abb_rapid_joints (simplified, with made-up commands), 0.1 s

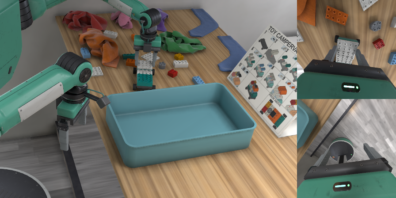R joints 104 48 -88 114 -76 98 -113, 505 -205 226, 0 0 -100, 0 -100 0, 110. L joints 102 78 -108 102 -89 82 -50, 518 513 67, 0 0 -100, 96 30 0, 63. Torso joints 571. Base. Camera 890 -1080 1025, -17 80 -57, 96 27 10
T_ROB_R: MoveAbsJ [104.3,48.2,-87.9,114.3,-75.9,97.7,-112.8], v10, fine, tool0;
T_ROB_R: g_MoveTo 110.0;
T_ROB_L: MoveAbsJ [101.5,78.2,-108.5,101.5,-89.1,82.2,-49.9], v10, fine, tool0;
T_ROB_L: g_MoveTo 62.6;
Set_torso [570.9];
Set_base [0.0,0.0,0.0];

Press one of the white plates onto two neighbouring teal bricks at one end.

T_ROB_R: MoveAbsJ [104.4,48.3,-87.8,114.3,-75.9,97.7,-112.8], v10, fine, tool0;
T_ROB_L: MoveAbsJ [101.5,78.1,-108.4,101.4,-88.8,82.8,-50.0], v10, fine, tool0;
T_ROB_L: g_MoveTo 78.6;
Set_base [0.1,0.1,0.0];
